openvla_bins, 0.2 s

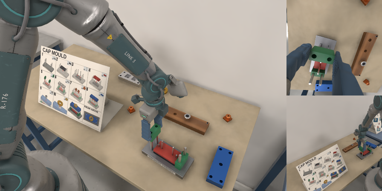R 54 111 791, 12 66 74, 61 -64 47, 58. Base. Camera 758, -6 -72 -69

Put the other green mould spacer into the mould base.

128 132 132 128 128 128 137 128 128 128
